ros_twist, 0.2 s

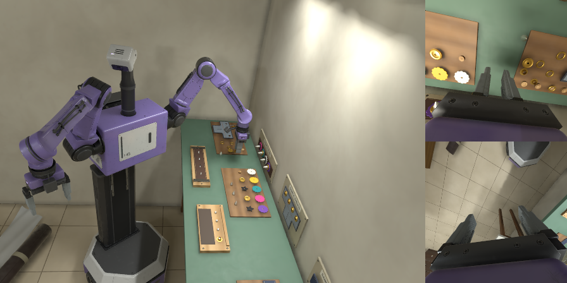R 360 -466 336, 0 0 -100, 0 100 0, 94. L 292 544 95, 1 -1 -100, -79 61 -1, 27. Base. Camera 1165 -666 1099, -55 63 -55, 69 72 12

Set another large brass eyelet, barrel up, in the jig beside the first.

right_twist: {linear: {x: 0.000, y: 0.000, z: 0.000}, angular: {x: 0.00, y: 0.00, z: 0.00}}
right_gripper: {position: 0.094}
left_twist: {linear: {x: -0.143, y: 0.163, z: -0.034}, angular: {x: 0.00, y: 0.00, z: 0.00}}
left_gripper: {position: 0.027}
cmd_vel: {linear: {x: 0.000, y: 0.000}, angular: {z: 0.00}}
